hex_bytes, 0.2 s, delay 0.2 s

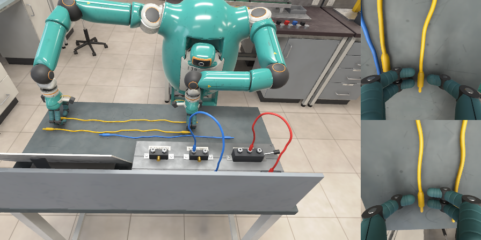R -480 702 674, 0 100 1, 0 1 -100, 21, tips 0 -19 129, 12 19 130, -12 19 130. L 79 703 677, 3 100 1, -1 -1 100, 20, tips 0 19 130, 12 -18 131, -12 -18 131. Base. Camera 704, 3 71 70, 100 -5 0

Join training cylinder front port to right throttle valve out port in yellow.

8017FF82C800800800E038008337FE8007C28008007BF8008027FC80D800800800E078007C67FE8008357FF80084B7FD800800800
